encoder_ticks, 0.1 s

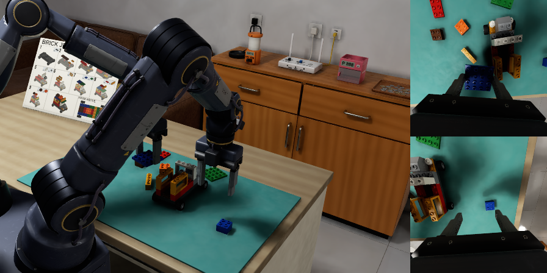R joints 20 24 14 103 -31 55 7, 443 -302 121, 0 1 -100, 6 -100 -1, 77. L joints -38 50 0 84 -18 61 38, 444 -76 135, 0 0 -100, -19 -98 0, 63. Torso joints 521. Base. Camera -393 -779 719, 77 47 -43, 54 -84 5
2278,2326,2202,3217,1698,2673,2129,77,1616,2612,2046,3002,1842,2737,2481,63,521,0,0,2048

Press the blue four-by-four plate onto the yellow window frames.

2362,2337,2201,3194,1689,2655,2049,79,1563,2678,2032,2904,1872,2774,2590,53,521,0,0,2048
